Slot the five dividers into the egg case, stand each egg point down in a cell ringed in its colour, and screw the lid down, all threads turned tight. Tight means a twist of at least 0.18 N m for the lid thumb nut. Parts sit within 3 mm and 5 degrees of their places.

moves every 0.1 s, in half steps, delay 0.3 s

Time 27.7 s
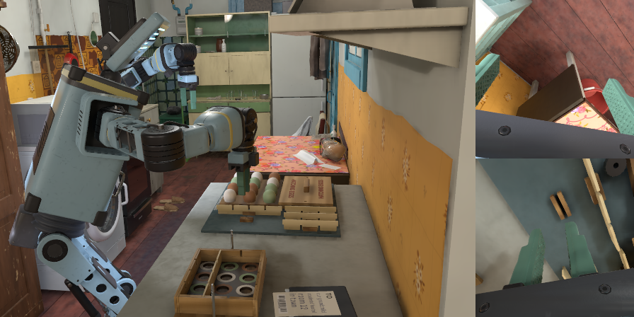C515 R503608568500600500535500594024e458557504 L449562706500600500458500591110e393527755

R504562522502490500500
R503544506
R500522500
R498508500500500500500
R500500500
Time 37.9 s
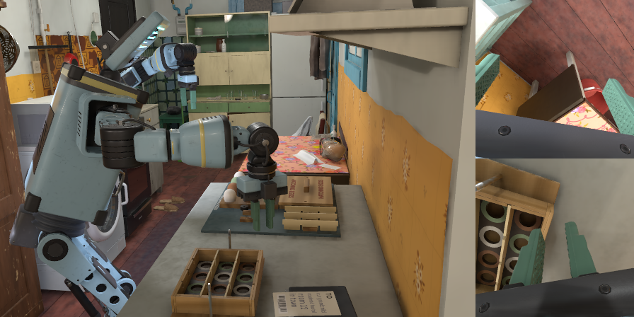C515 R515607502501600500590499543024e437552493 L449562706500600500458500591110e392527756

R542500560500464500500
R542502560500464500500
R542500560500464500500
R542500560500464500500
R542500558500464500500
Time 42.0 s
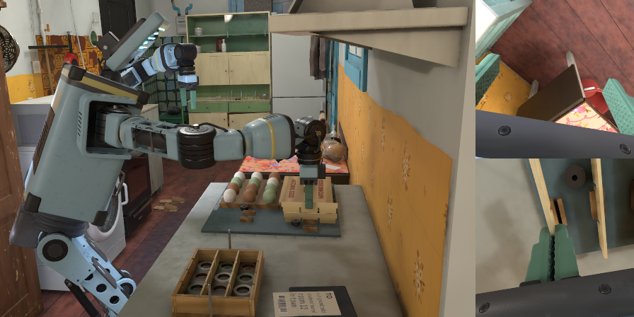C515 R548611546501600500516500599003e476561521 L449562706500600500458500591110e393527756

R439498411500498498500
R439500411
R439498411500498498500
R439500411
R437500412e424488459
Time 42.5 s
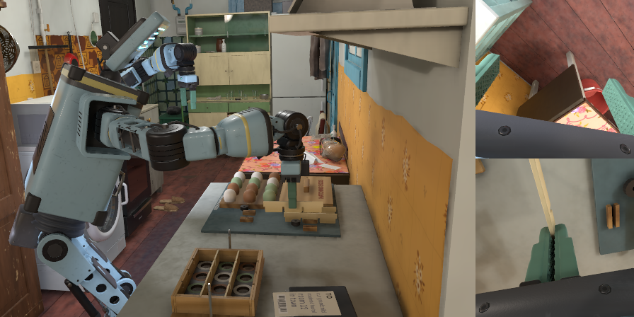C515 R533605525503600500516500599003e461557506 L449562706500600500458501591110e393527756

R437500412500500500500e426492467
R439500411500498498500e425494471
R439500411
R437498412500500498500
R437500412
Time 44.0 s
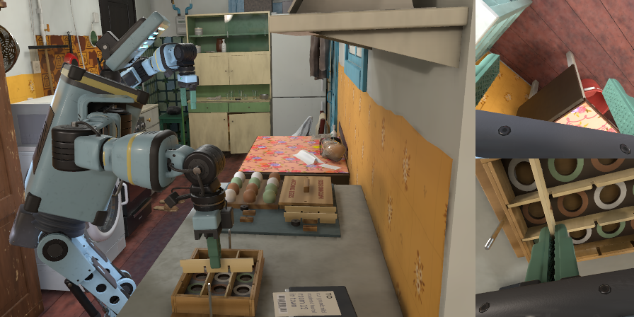C515 R488612463507600499513500599003e412551489 L449562706501600500458501591110e393527756

hold
R500508500
R500514500
R502516500
R500514500
R496508500
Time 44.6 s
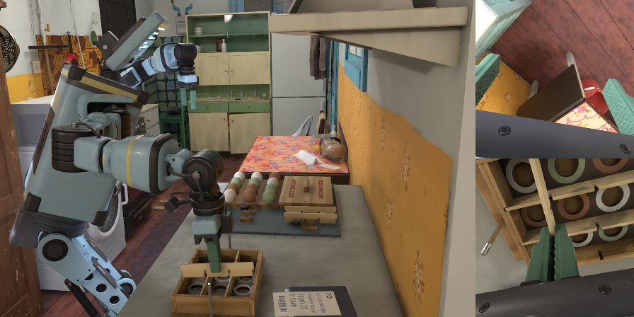C515 R488615463507600499513500599003e412552489 L449562706501600500458500591110e393527756

R494504501502500502500
R496508500502500504500
R500514500501500508500
R500518500501500510500
R500516500501500510500
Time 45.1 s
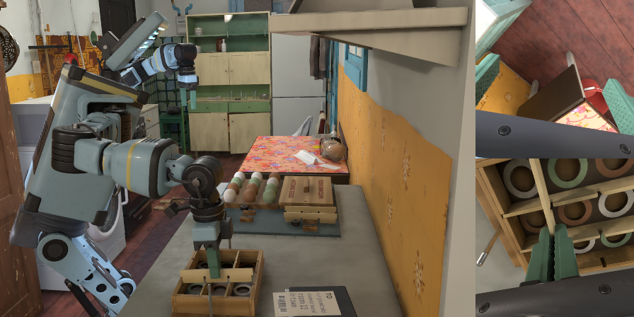C515 R487618463507600500513499599003e412552489 L449562706501600500458501591110e393527756

R502512500
R500510500
R500506502
R500504504
R501504506
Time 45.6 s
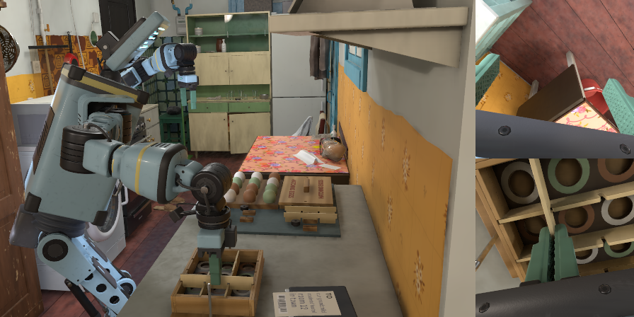C515 R488621463500600501513499599003e417553489 L449562706500600500458500591110e393527756

R501504508
R501502508
R503500508
R501500506
R501504506
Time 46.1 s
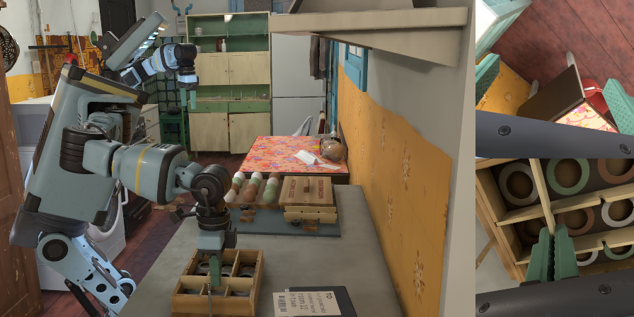C515 R488622464500600501513499599003e417553489 L449562706500600500458500591110e393527756

R500508504
R502512502
R502514500
R500514498
hold
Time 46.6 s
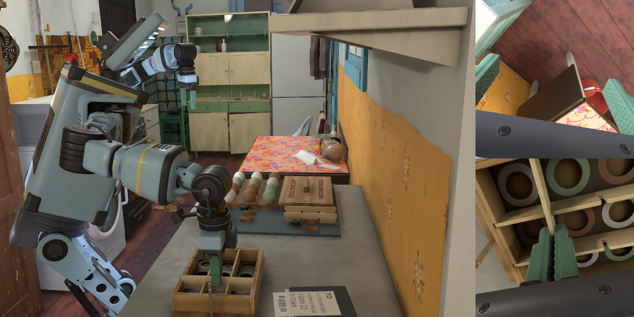C515 R488623465500600501513499599003e417553489 L449562706501600500458500591110e393527756

hold
hold
R500502498500500500520
hold
hold
hold
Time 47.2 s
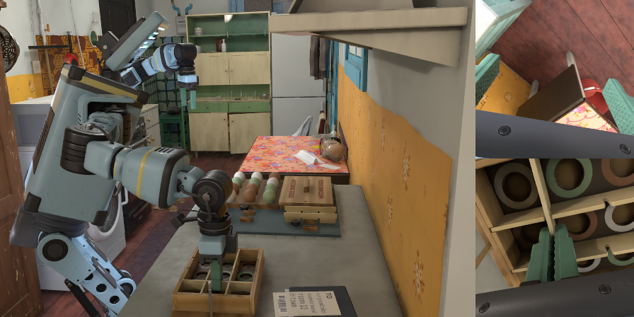C515 R488625465500600501513499599003e417553489 L449562706501600500458501591110e392527756

R500492500
R500480500e492502501
R500462500e494502499
R500440502
R510430517
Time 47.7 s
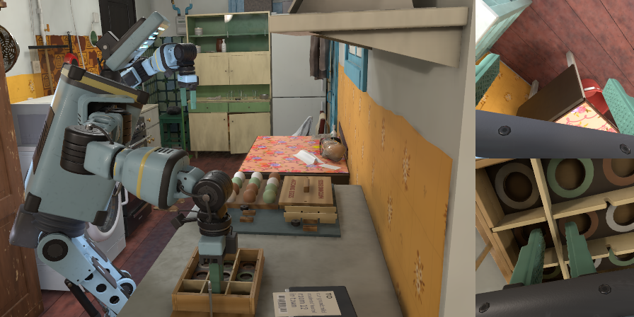C515 R488625465500600501513499599023e417553489 L449562706500600500458500591110e393527756

R524436540
R542454564
R552480579
R557496587500502500500
R559500589
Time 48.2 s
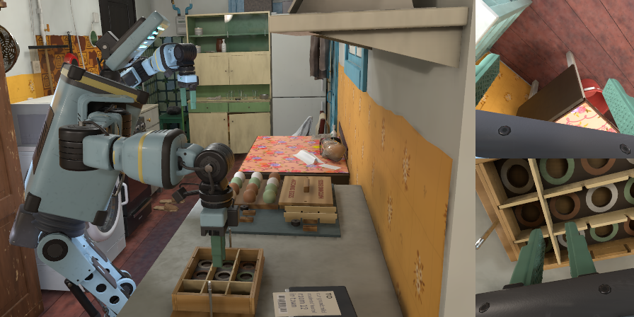C515 R490610469500600501513499599023e417551489 L449562706500600500458500591110e393527756

R557500591e553512511
R557502591e556512515
R557500589e562512518
R557502589
R559498589
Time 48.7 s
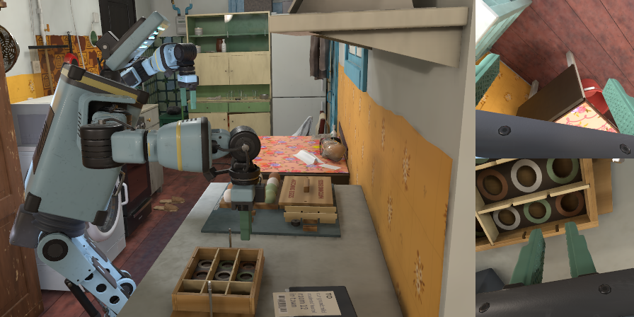C515 R505607492500600500514500599023e429552491 L449562706501600500458500591110e392527755

R555502589500502500500
R557500589
R557500589
R557502589
R557502589
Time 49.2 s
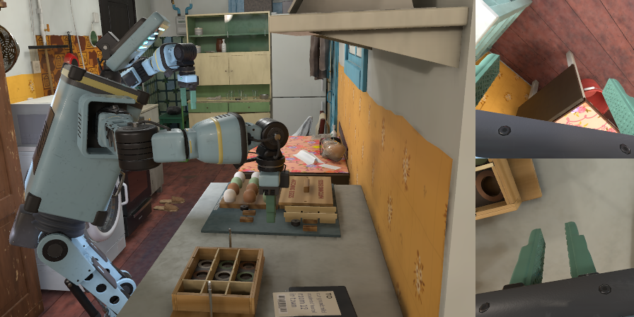C515 R521607516500600500515500599023e447555497 L449562706501600500458500591110e393527755

R557500589
R555500589
R555502589e563504568
R555504589500502500500e559500575
R548520576
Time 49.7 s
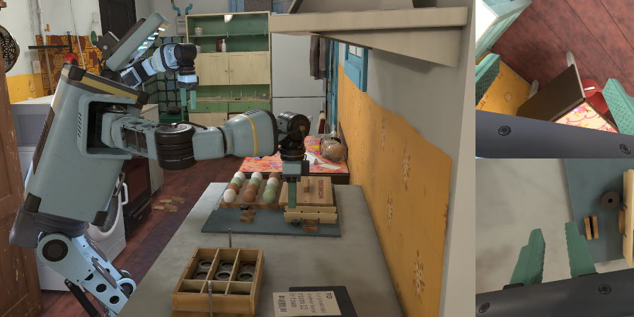C515 R537607540500600500515500599023e466558511 L449562706500600500458500591110e393527755

R533548553
R519560526
R507548509
R500528502500500498500
hold
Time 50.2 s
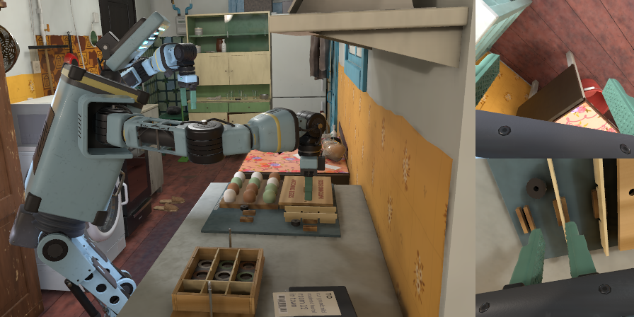C515 R551612560499600500516500599023e481560529 L449562706500600500458500591110e393527756

hold
hold
R500508498
R500516498
R500526498
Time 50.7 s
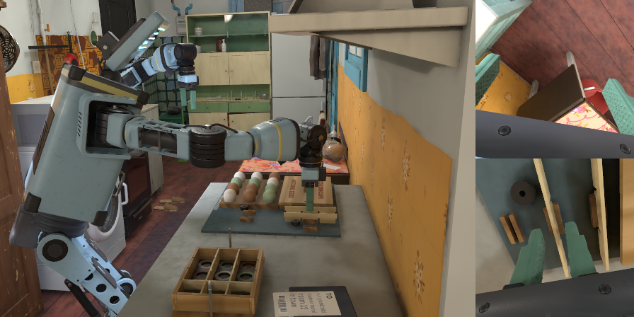C515 R551619562500600500516500599023e482563530 L449562706501600500458501591110e393527756

R500530500
R500528500
R500518500
R500510500
hold
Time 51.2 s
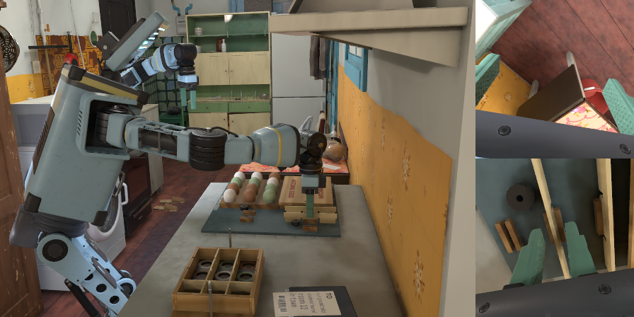C515 R551625561500600500516500599023e481565530 L449562706500600500458500591110e393527756

hold
R500500500500500500477
hold
hold
hold
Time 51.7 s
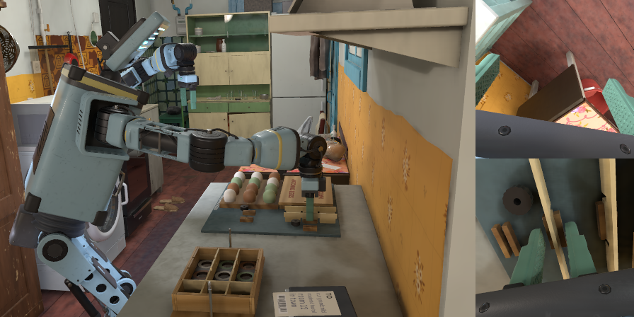C515 R551627561500600500516500599023e481566530 L449562706501600500458500591110e393527756

R500498500
R500486500
R502472500
R502454500
R498440498
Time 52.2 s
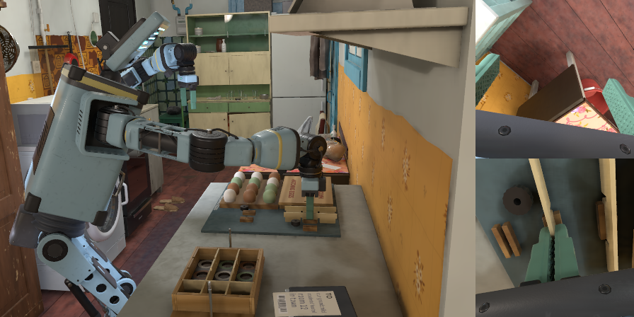C515 R551627561500600500516500599003e481566530 L449562706500600500458500591110e393527756

R493424491e492468485
R484420475e485466473
R465440451500500498500e467476447
R449470427
R439490413
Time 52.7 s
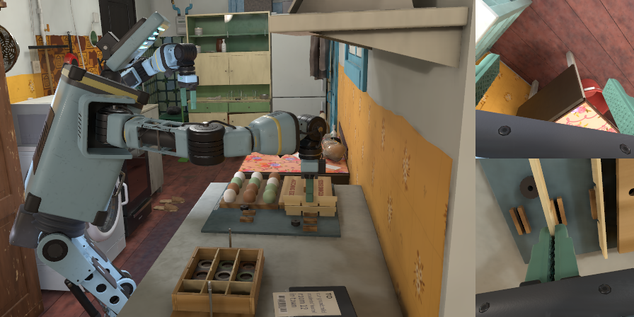C515 R551611560501600500516500599003e481561528 L449562706500600500458500591110e393527756

R437498412500500500500
R437500414500498498500
R437500414
R439498411500500498500
R439500411500500498500
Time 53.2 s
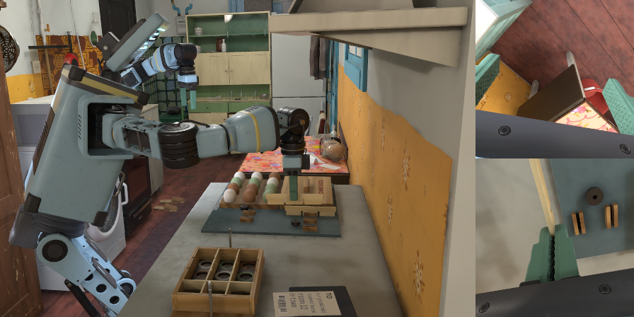C515 R535605539502600500516500599003e466557511 L449562706500600500458501591110e393527756

R437500412
R437498412500498500500
R437498412500498498500e423490469
R439500413e419498474
R437500414
